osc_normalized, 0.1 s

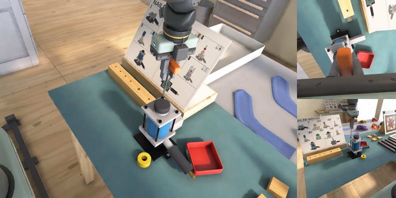R 569 -24 1098, 0 0 -100, 97 -26 0, 19. Camera 200 -342 1474, 49 51 -71, 78 -62 9

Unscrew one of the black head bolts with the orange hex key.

[-0.002, -0.002, -0.002, 0.006, -0.012, -0.352, 1.00]
